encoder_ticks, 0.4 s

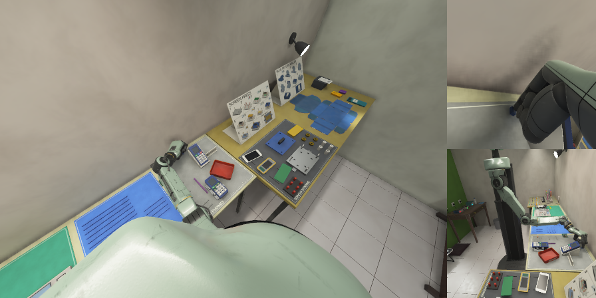R joints -78 25 69 -55 -59 50, 373 638 24, 47 6 -88, 69 59 41, 0, tips 27 53 97, 23 58 149, 8 52 90, -14 49 80. Torso joints 614. Base. Head 40 52. Camera 88 49 805, 47 40 -78, 64 -76 0
1157,2330,2837,1427,1381,2619,0,27,53,97,23,58,149,8,52,90,-14,49,80,614,0,0,2048,2505,2635

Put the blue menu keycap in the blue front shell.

1125,2300,2883,1421,1345,2625,0,27,53,97,23,57,149,8,52,90,-14,48,80,614,0,0,2048,2505,2635
